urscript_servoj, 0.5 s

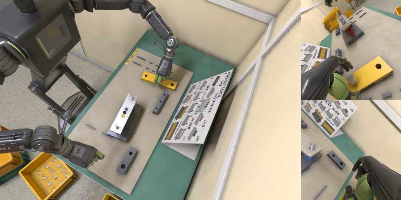R joints 110 76 -115 113 73 -51 32, 480 -332 182, 0 0 -100, 98 21 0, 26, tips 16 19 107, 17 75 108, 6 44 74, -10 40 66, -21 39 59. L joints 76 47 -92 69 122 -60 -74, 533 238 55, 0 0 -100, -13 99 0, 65, tips 15 -7 124, 24 -86 125, 6 -87 125, -10 -40 66, -22 -39 59. Torso joints 479. Base. Camera 719 -380 972, -16 44 -88, 89 46 7
servoj([1.9216, 1.3261, -2.0013, 1.9786, 1.2806, -0.8822, 0.5604]) # right
rq_move(186) # right
set_thumb([0.016, 0.019, 0.107]) # right
set_index([0.017, 0.075, 0.108]) # right
set_middle([0.006, 0.044, 0.074]) # right
set_ring([-0.010, 0.040, 0.066]) # right
set_little([-0.021, 0.039, 0.059]) # right
servoj([1.3275, 0.8152, -1.6122, 1.2055, 2.1321, -1.0461, -1.2945]) # left
rq_move(83) # left
set_thumb([0.015, -0.007, 0.124]) # left
set_index([0.024, -0.086, 0.125]) # left
set_middle([0.006, -0.087, 0.125]) # left
set_ring([-0.010, -0.040, 0.066]) # left
set_little([-0.022, -0.039, 0.059]) # left
set_torso([0.479])
set_base([0.000, 0.000, 0.0000])

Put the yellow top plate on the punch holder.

servoj([1.9235, 1.3263, -2.0001, 1.9787, 1.2830, -0.8846, 0.5590]) # right
set_index([0.016, 0.076, 0.107]) # right
set_ring([-0.010, 0.040, 0.065]) # right
servoj([1.2831, 0.7862, -1.6370, 1.1536, 2.1581, -1.0039, -1.3561]) # left
rq_move(84) # left
set_thumb([0.015, -0.007, 0.125]) # left
set_index([0.024, -0.087, 0.125]) # left
set_middle([0.007, -0.086, 0.125]) # left
set_little([-0.021, -0.040, 0.059]) # left
set_torso([0.478])
